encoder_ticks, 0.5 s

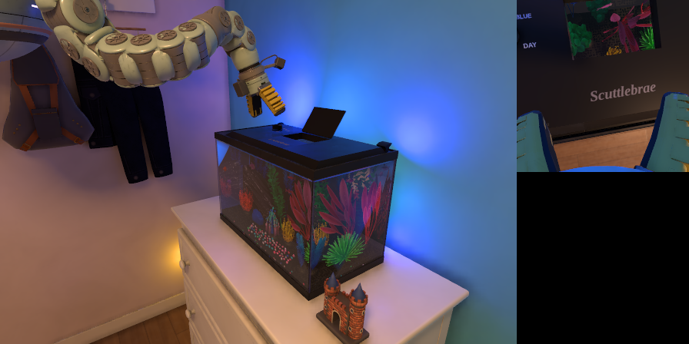R joints -69 9 37 25 60 -36 25, 568 282 372, 34 14 -93, 70 -70 15, 78. Torso joints 1001. Camera 735 -506 482, -23 92 -32, 97 23 -2
1266,2154,2468,2329,2733,1644,2327,78,1001

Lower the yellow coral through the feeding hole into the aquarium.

1591,2129,2419,2444,2906,1636,2531,87,999
